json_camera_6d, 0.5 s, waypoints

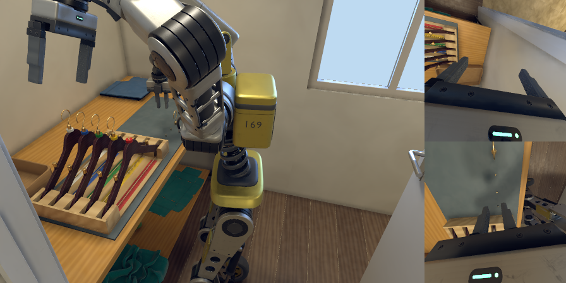R -222 -162 1347, 0 83 55, 99 9 -12, 26. L -277 -119 550, -22 95 24, -21 19 -96, 110. Base. Camera 1166, 0 -83 -56
{"right": {"position": [-0.222, -0.162, 1.347], "rotation": [0.151, -0.548, 0.823, 0.989, 0.085, -0.124], "gripper": 0.026}, "left": {"position": [-0.277, -0.119, 0.550], "rotation": [0.951, 0.264, -0.160, -0.214, 0.193, -0.957], "gripper": 0.110}, "base": [0.000, 0.000, 0.000]}

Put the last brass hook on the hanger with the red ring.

{"right": {"position": [-0.183, -0.170, 1.469], "rotation": [-0.033, -0.558, 0.829, 0.999, -0.020, 0.026], "gripper": 0.026}, "left": {"position": [-0.277, -0.119, 0.550], "rotation": [0.951, 0.264, -0.160, -0.214, 0.192, -0.958], "gripper": 0.110}, "base": [0.000, 0.000, 0.000]}
